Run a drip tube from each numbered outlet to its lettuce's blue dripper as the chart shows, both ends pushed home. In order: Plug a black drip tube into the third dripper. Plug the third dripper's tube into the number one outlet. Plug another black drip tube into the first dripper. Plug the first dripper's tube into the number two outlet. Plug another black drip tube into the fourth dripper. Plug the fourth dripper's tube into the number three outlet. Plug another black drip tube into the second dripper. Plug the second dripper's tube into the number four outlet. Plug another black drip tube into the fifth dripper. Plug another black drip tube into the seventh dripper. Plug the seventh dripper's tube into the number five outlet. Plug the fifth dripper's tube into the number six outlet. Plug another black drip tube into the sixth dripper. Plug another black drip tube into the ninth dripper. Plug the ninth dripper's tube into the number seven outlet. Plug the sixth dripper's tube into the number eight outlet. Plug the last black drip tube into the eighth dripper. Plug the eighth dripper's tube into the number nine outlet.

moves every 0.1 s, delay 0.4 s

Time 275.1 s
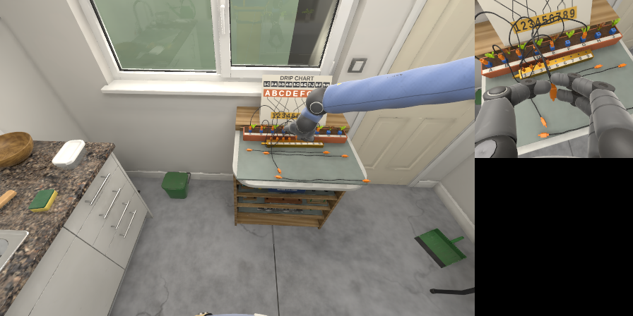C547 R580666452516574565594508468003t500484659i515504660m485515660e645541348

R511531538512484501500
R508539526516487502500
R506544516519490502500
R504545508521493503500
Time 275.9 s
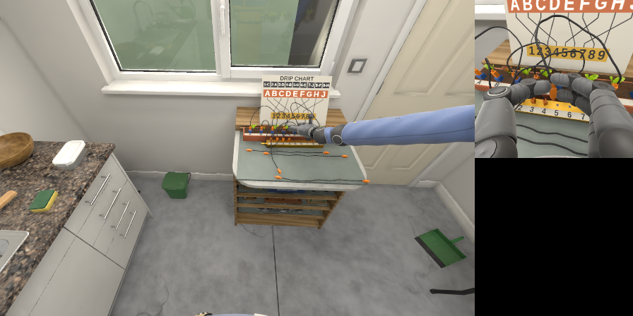C547 R589685484486546587599509511003t500484659i515504660m485515660e652566342

R499509502505500501500
R499502502
R499500500
hold
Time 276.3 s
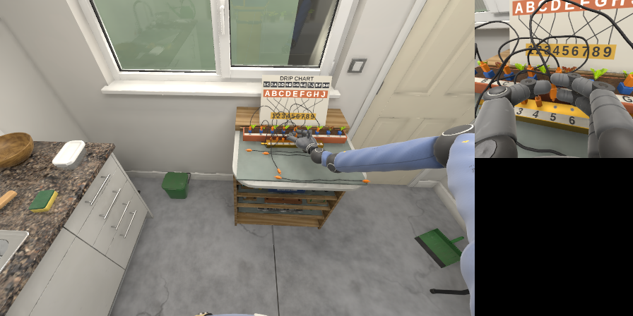C547 R589698486482525595598510516003t500484659i515504660m485515660e644590344

hold
R499499499
hold
hold
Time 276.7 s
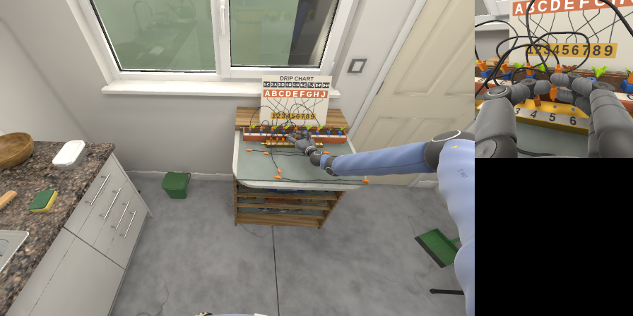C547 R589700487481522596598510517003t500484659i515504660m485515660e641595344

hold
R500503497500500499500t500512493i500491494m500489495
R501507496t500516490i500488492m500486493
R501509498499500499500t500517490i500487492
R500507500m500486493
R499504500e492506505
R499503499m500485493
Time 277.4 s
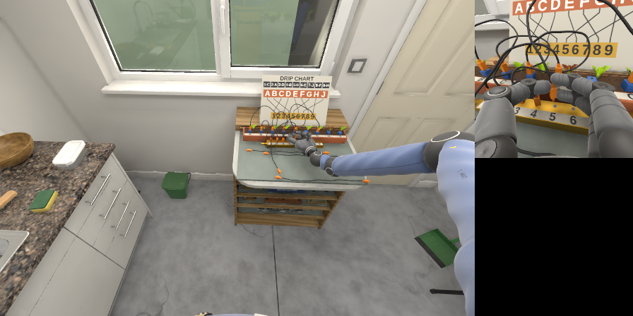C547 R589701487482522596598510517003t500484659i515504660m485515660e641595344

hold
hold
hold
Rt500514492i500490494m500488494
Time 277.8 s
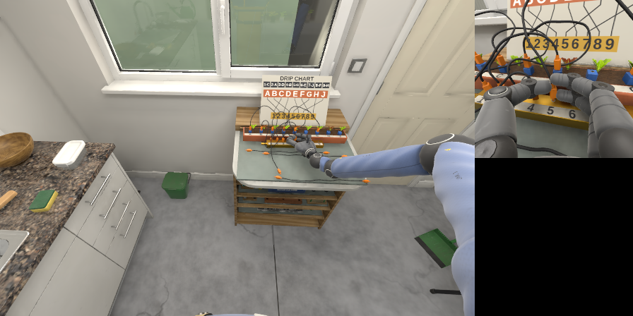C547 R590704487481523596598510517002t500485658i515503659m485515660e639597345

R498500499t500512493i500492495m500490495
R499501497t500510495i500493496m500491496
R499502496t500509495m500492496
R499502495t500508496i500494497m500492497
R499502495m500493497
Rt500507496i500495497
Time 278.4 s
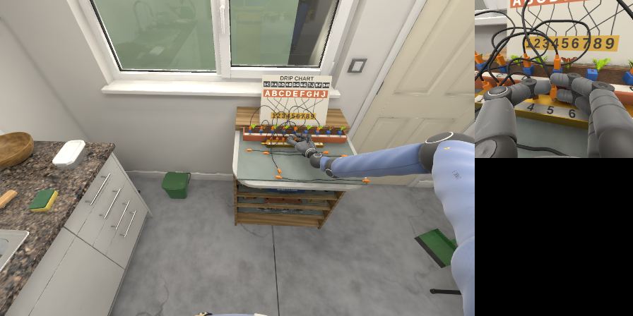C547 R590704487481523596598510517002t500484659i515503660m485514660e639596345

R499502496
Ri500495498m500493497
Rt500507496
Ri500496498
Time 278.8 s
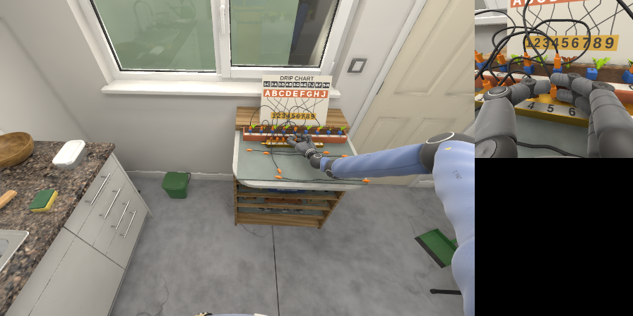C547 R590704486482523596598510517003t500484659i515504660m485515661e640597345

R499502497500499500500t500509495i500494497m500492496
R499503498t500515491i500490494m500487493
Rt500519488i500486492m500484491
hold
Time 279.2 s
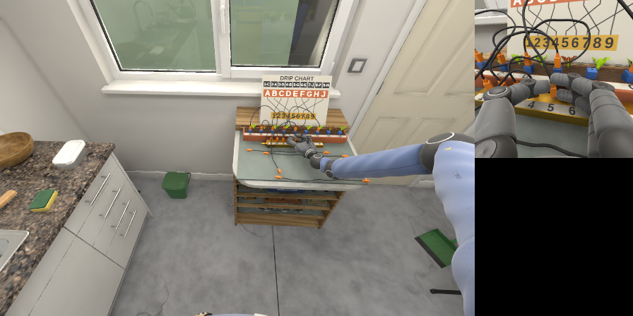C547 R590704486482523596598510517003t500483659i515504660m485515661e640597345

Rt500519488i500486492m500484491
hold
Ri500486491
hold
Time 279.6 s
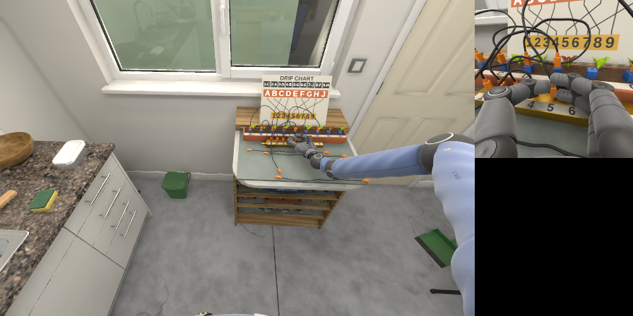C547 R590704486481522596598510517002t500484659i515503660m485514661e640597345

hold
Rt500518488i500487492
R499501498t500512492i500495495m500490494
R498500498t500501497i500508499m500499497
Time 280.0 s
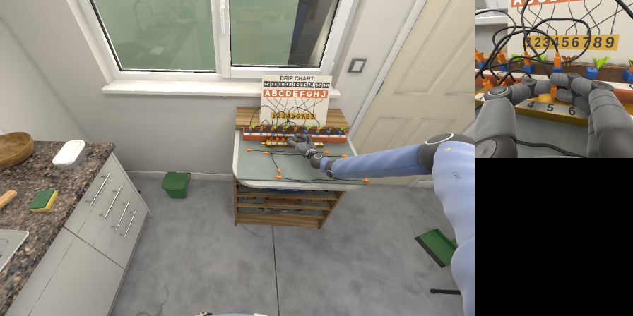C547 R590704486481522596598510517002t500484659i515503660m485514661e640597345

R498499498t500495500i500516500m500505499
R499498498t500494500i500516501m500506499
R499497498t500494500i500513501m500505500
Ri500505500
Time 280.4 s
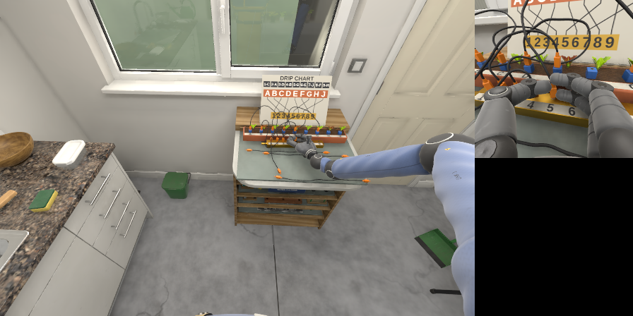C547 R590704486481523596598510517002t500484659i515503660m485514661e640597345

Rt500499500i500501500m500503500
Ri500499500m500500501
Rt500501500m500499500
Rt500505500i500496500m500496500
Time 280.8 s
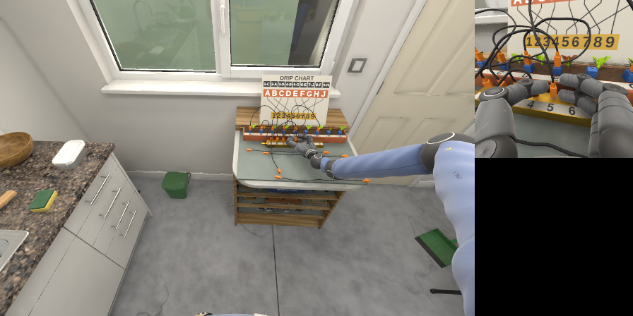C547 R590704486481523595598510517019t500479658i515520660m485520660e640596344

R499496500i500496500m500495500
R499494500i500495500m500495500
Rt500503500i500495500m500495500
R499497499t500503500i500495500m500495500
Rt500503500i500495500m500499500
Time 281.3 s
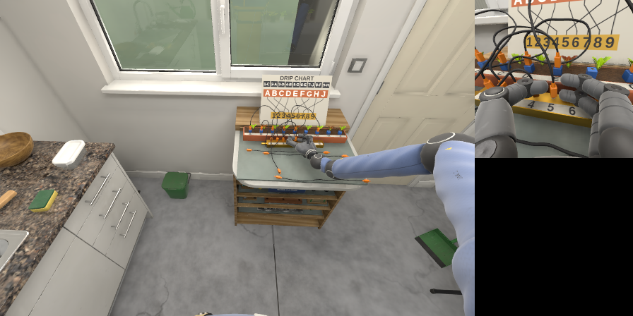C547 R590704486481523595598510517017t500480658i515519660m485519660e640596344

Rt500498500i500495500
Ri500495500m500501499
Rt500500499i500499500m500499499
Rt500505498i500499499m500496498
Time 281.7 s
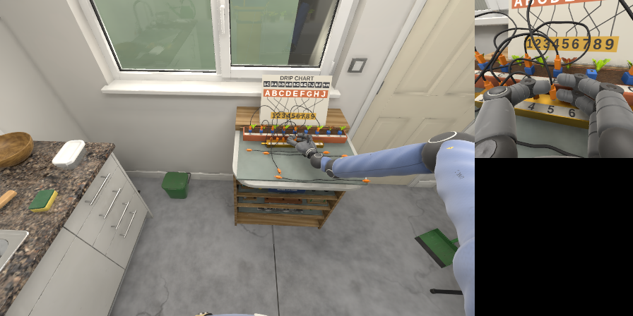C547 R590703486481523595598510517008t500483659i515513660m485515661e640596344

Rt500509496i500497497m500493497
Rt500510495i500495496m500491496
Ri500495497
Rt500508496m500491496
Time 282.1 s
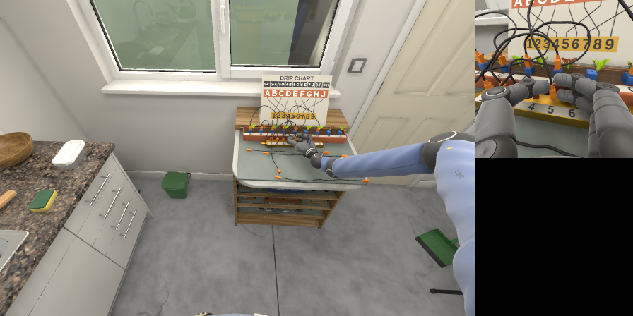C547 R590703486481523595598510517007t500482658i515509660m485515660e640596344

Ri500496499
Rm500490496
hold
hold
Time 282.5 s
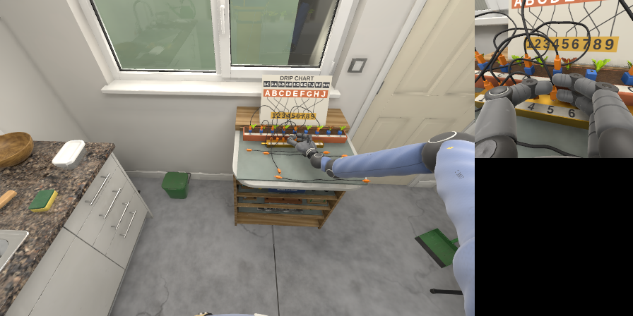C547 R590703486481523596598510517002t500486657i515506657m485515660e640596344

R498500499
R498503499t500514491i500492495m500485493
R498507499t500520487i500487492m500480490
R498511499t500520486i500487491m500480489
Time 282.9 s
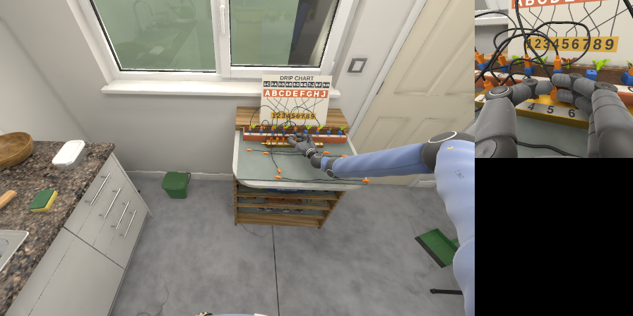C547 R590703486481523595598509517001t500487658i515506658m485515660e640596344

R498513498i500487492m500479489
R498515498
R498512499
R499511499
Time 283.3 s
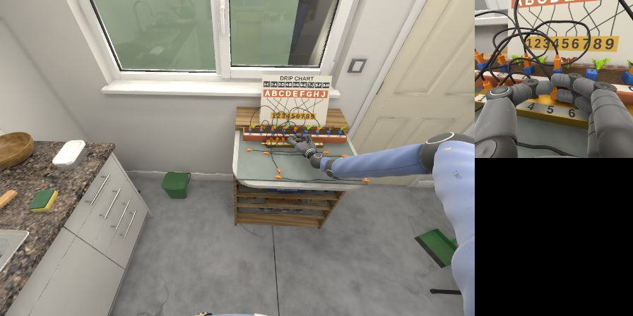C547 R590704487481522596598510517000t500488657i515505657m485514660e640597345

R499505499
R499499498
R498498498
hold
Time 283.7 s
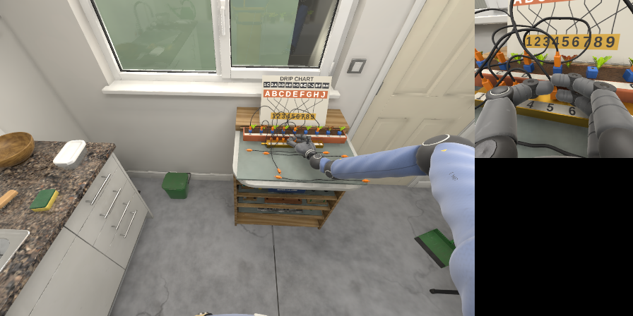C547 R590705488481522596598509517000t500488657i515504657m485514659e639598346

hold
R499496498500500500500
hold
hold
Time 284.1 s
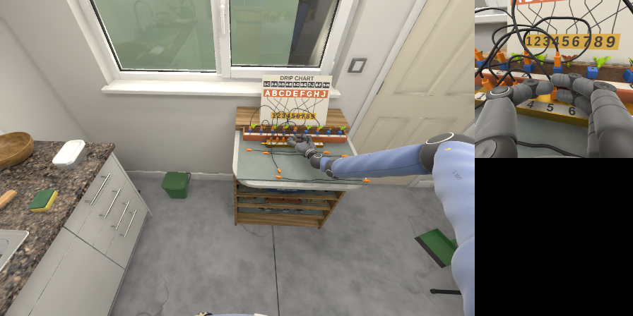C547 R590705486481523595598509517000t500488657i515504657m485514659e640597345

hold
Rt500520486i500487492
Rt500513491i500494495m500486493
Rt500500498i500507500m500498498
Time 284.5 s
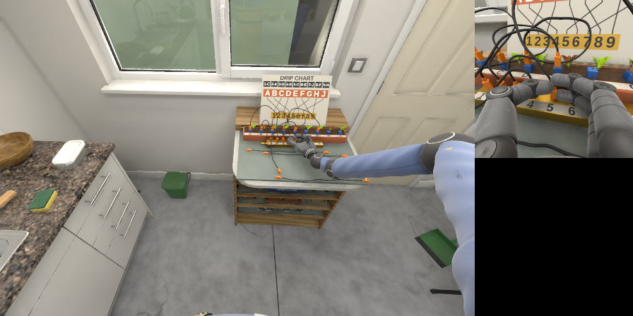C547 R590705486481523595598509517000t500488657i515504658m485514660e640596344

Rt500490502i500515502m500506500
Rt500489502i500516503m500507500
Rt500490502m500507501
Rt500497500i500505501m500503501
R499500499i500501500m500501500
hold
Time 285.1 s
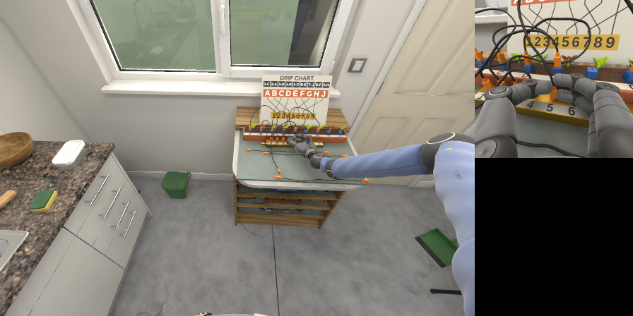C547 R590704486481523595598509517006t500485658i515511658m485516660e640596344

R499498497500502500500
R499496495500504500500
R500490490500507500500
R501484486499510500500
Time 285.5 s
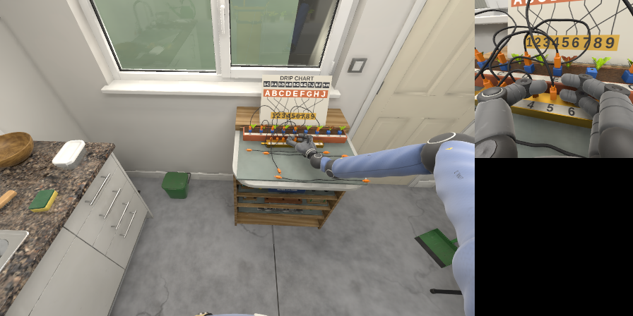C547 R590704486481523595598509517022t500477659i515521660m485521660e640596344

R499477484498514500500
R496472482497516499500
R492471478492513498500
R486475475486508497500
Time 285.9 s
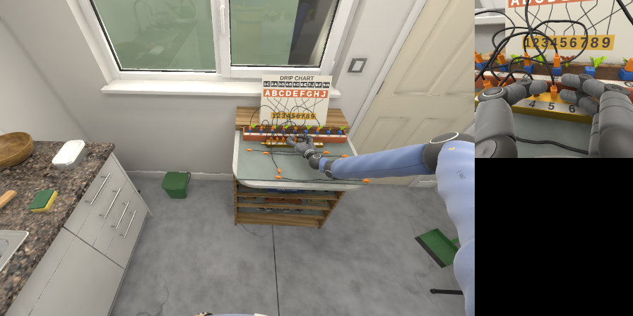C547 R590703484486523596599510512022t500477659i515521660m485521660e642595343

R484481474482502497500
R481488474480497497500e516472493
R481492475478494498500e507464502
R479494474476493498500e497458511
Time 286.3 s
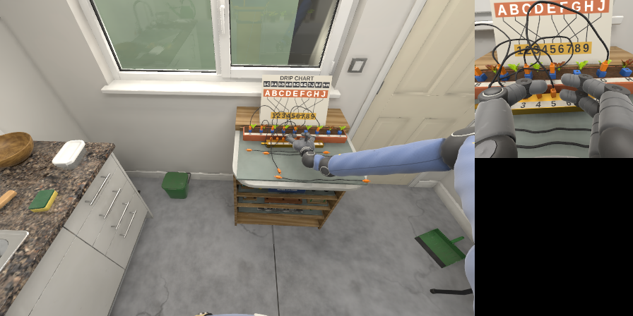C547 R590693476506530595599508491022t500477659i515521660m485521660e648588341

R479496472474492497500e491462514
R477498469472491497500e486469516
R475499465468491497500e482480518
R474501463466490496500e472485524
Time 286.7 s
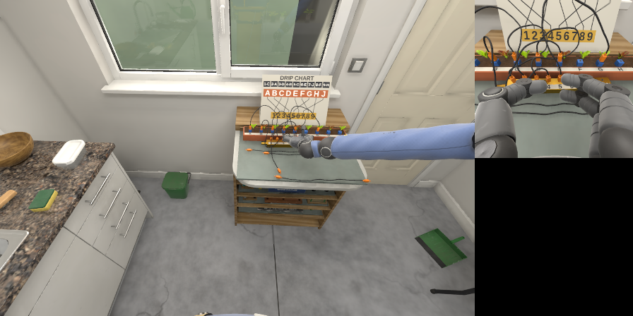C547 R582688465506553584600502492022t500477659i515521660m485521660e654574339

R473502463465490496500e462487530
R473503465466491496500
R475503469469492497500
R480504475476493498500
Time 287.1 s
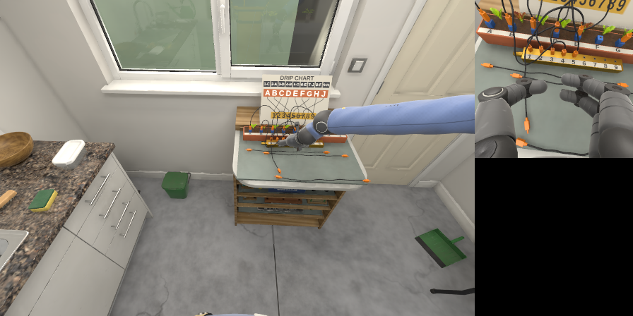C547 R573689451499581559600497505022t500477659i515521660m485521660e650562344

R486502483484495498500
R493501489490498499500
hold
R499499498
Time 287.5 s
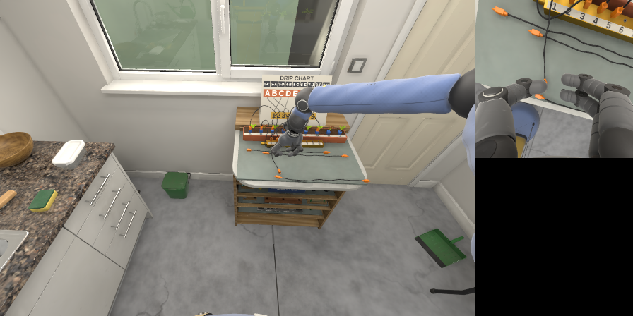C547 R563691436498599517598498521022t500477659i515521660m485521660e635557355

hold
hold
R498509500500499499500
R498520501
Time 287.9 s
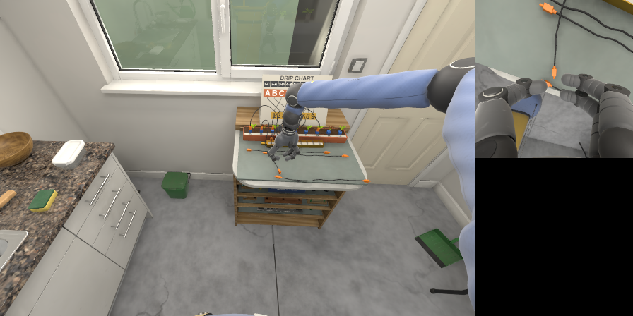C547 R560692430499600501597501525022t500477659i515521660m485521660e628557359

R498533503499499499500
R498539504
R498539503500499500500
R498532501
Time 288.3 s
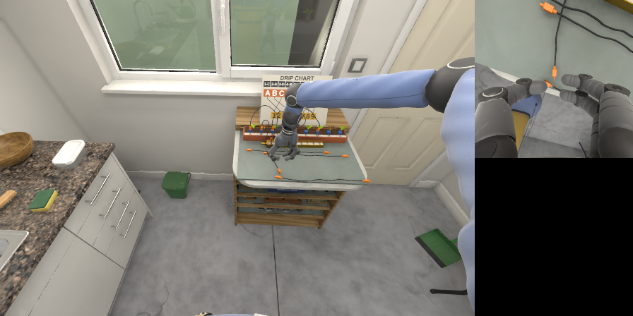C547 R559693431500600501597500525022t500477659i515521660m485521660e627558360

R499521499
R499510499
R499503499
hold
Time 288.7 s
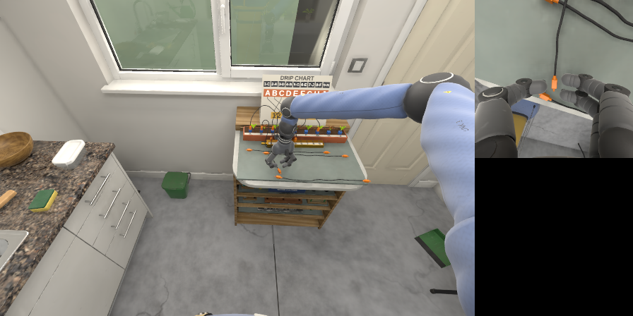C547 R559710433500600499596500527022t500477659i515521660m485521660e620568363

hold
R499500499t500505500i500496500m500496500
Rt500506500i500495500m500495500
R499500498i500495500m500495500
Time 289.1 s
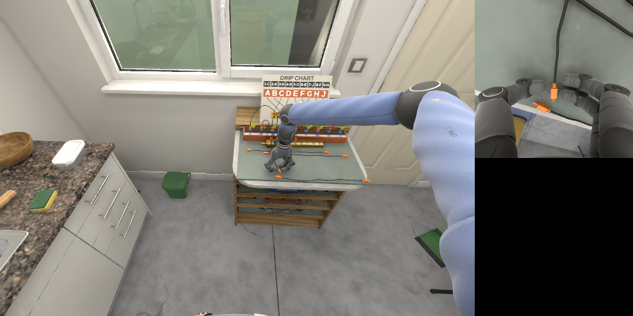C547 R559716433500600499596500527022t500477659i515521660m485521660e619572363

Rt500503500i500495500m500495500
Rt500503500i500495500m500495500
Rt500503500i500495500m500495500
Rt500498500i500495500m500501500
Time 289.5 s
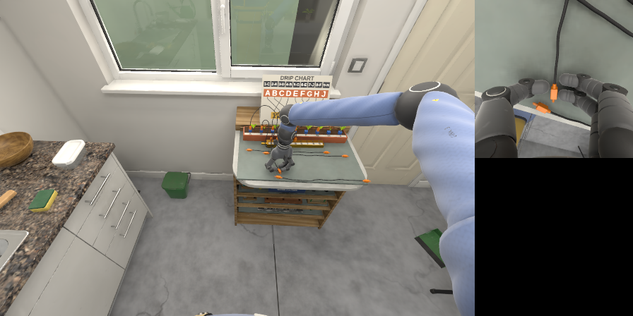C547 R559717433500600500596500527013t500482659i515517660m485518660e619572363

Ri500495500m500501500
R499497499i500495500
R499494499i500495500
R499488499i500495500
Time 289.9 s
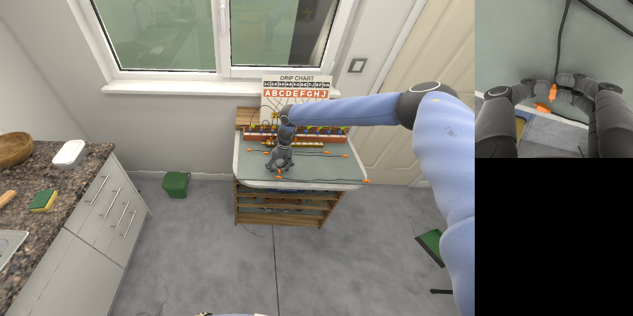C547 R559717433500600500596500527007t500484659i515512660m485514660e619572363

R499484499t500502500i500499500m500499500
R499483499t500506498i500498498m500496499
R499486498t500508497i500497497m500494498
R499491499t500506498i500497498m500495498
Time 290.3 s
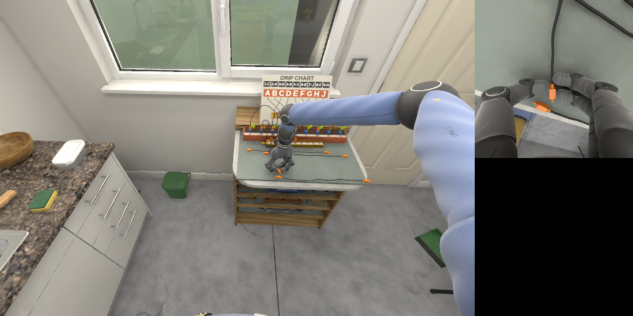C547 R559715433500600500596500527007t500481659i515507660m485515660e619572363

hold
Rt500505497i500497498
Ri500496498m500495498
R499500499t500506497
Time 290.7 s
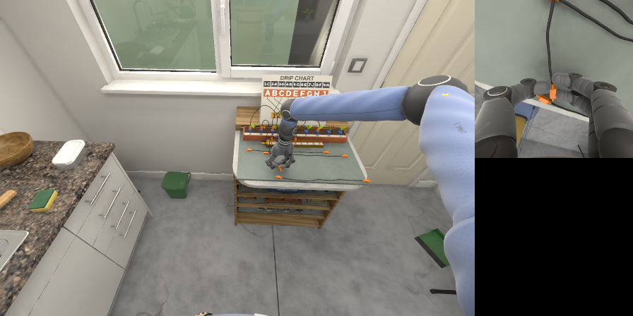C547 R559710433500600500596500527003t500484659i515506660m485514660e621568362

R499506499
R500513499i500496498m500494498
R500515499
R500513499m500494497
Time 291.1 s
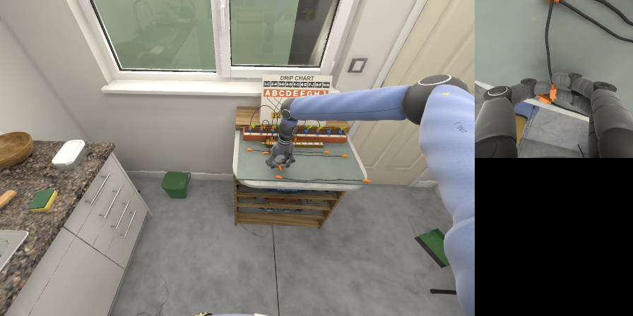C547 R559710433500600500596500527003t500484659i515505660m485514660e621568362

R499507498t500507496i500495498m500493497
hold
hold
Ri500496497
